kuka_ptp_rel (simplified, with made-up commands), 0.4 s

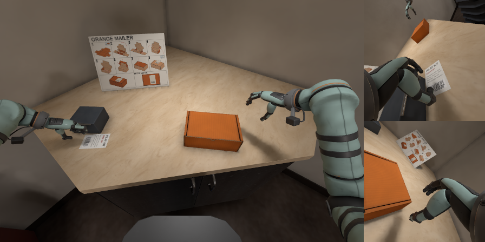R joints 25 40 8 119 88 -103 30, 480 -272 173, 22 13 -97, 84 48 25, 63, tips 12 1 105, 17 77 105, 3 77 105. L joints 23 66 -11 73 140 -98 -48, 447 431 54, 4 -14 -99, -31 94 -14, 28, tips 13 -11 92, 13 -66 91, 5 -37 62. Torso joints 315. Base. Head 0 45. Camera 104 1 533, 67 0 -74, 0 -100 0

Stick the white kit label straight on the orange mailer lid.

L: PTP_REL {A1 -0.28, A2 -2.84, A3 -0.52, A4 -2.64, A5 -2.47, A6 0.96, A7 -3.10}
L: GRIP(30.2)
L: SET_thumb({thumb_x 0.2, thumb_y 1.9, thumb_z -0.8})
L: SET_index({index_x -0.1, index_y -2.4, index_z -0.2})
